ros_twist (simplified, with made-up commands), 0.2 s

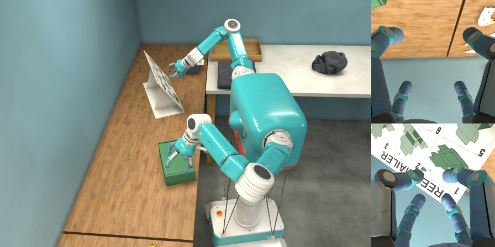R 398 -486 1108, 57 -40 -71, 44 89 -14, 34, tips 0 -24 123, 24 0 123, 0 24 122, -23 0 122. L 439 249 1170, 42 0 -91, -52 82 -25, 90, tips 0 52 124, 51 0 123, 0 -51 123, -52 0 123. Base. Camera 462 1056 2102, -6 -74 -67, -99 11 -4

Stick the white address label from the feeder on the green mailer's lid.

right_twist: {linear: {x: -0.050, y: -0.255, z: -0.066}, angular: {x: -0.60, y: -0.19, z: 0.10}}
right_gripper: {position: 0.020}
right_thumb: {thumb_x: 0.000, thumb_y: 0.019, thumb_z: 0.001}
right_index: {index_x: -0.014, index_y: 0.000, index_z: 0.000}
right_middle: {middle_x: 0.000, middle_y: -0.019, middle_z: 0.000}
right_ring: {ring_x: 0.018, ring_y: 0.000, ring_z: 0.003}
left_twist: {linear: {x: -0.002, y: 0.000, z: 0.001}, angular: {x: 0.00, y: 0.00, z: 0.00}}
left_gripper: {position: 0.090}
left_thumb: {thumb_x: 0.000, thumb_y: 0.000, thumb_z: 0.000}
left_index: {index_x: 0.000, index_y: 0.000, index_z: 0.000}
left_middle: {middle_x: 0.000, middle_y: 0.000, middle_z: 0.000}
left_ring: {ring_x: 0.000, ring_y: 0.000, ring_z: 0.000}
cmd_vel: {linear: {x: 0.000, y: 0.000}, angular: {z: 0.00}}
